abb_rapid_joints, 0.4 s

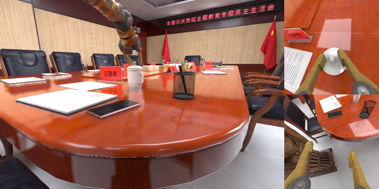R joints 120 59 85 124 132 54 4, 359 -91 218, 5 73 -68, 85 -39 -35, 100. L joints 120 24 15 44 -43 -32 -156, 743 470 141, 67 26 -69, 36 -93 0, 35. Torso joints 225. Camera 164 51 141, 82 53 -23, 54 -84 -1
T_ROB_R: MoveAbsJ [120.3,59.1,85.4,124.1,131.6,54.5,4.2], vmax, fine, tool0;
T_ROB_R: g_MoveTo 100.0;
T_ROB_L: MoveAbsJ [119.7,24.3,15.1,44.0,-43.3,-32.2,-155.6], vmax, fine, tool0;
T_ROB_L: g_MoveTo 34.9;
Set_torso [225.2];

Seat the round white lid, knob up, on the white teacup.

T_ROB_R: MoveAbsJ [120.3,59.2,85.4,124.1,131.6,54.5,4.2], vmax, fine, tool0;
T_ROB_L: MoveAbsJ [122.3,24.3,13.9,46.7,-43.9,-32.0,-154.5], vmax, fine, tool0;
T_ROB_L: g_MoveTo 38.0;
